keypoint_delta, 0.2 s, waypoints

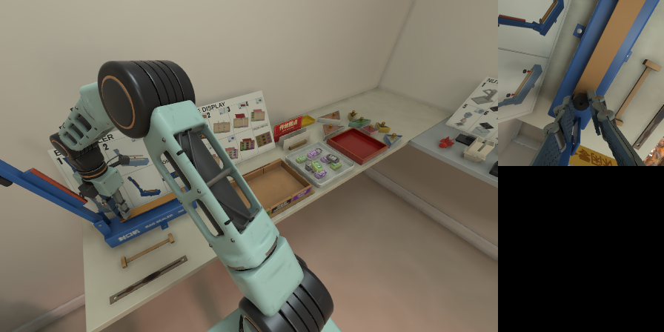R -423 564 394, -3 100 -1, 96 3 -28, 23. Base. Camera 673, 0 68 74, 100 0 0

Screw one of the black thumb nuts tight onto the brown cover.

R500501501489500503509501498 B500500500
